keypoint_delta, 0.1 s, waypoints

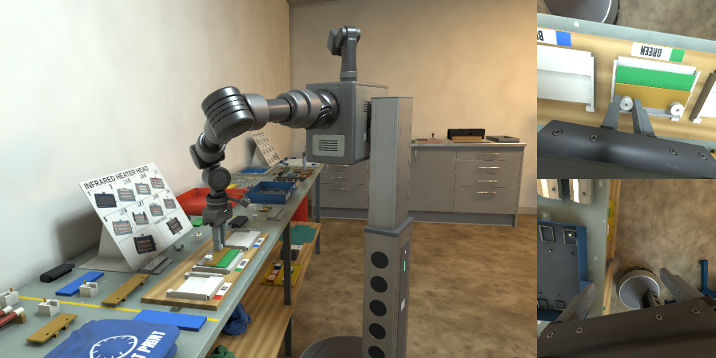R 245 314 1970, 0 100 0, 99 0 12, 110. L -160 404 1088, 0 100 0, -33 0 -94, 21. Base. Camera 461, 0 18 98, 100 2 0

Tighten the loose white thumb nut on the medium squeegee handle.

R500500500 L499501500483500525520500475 B500500500
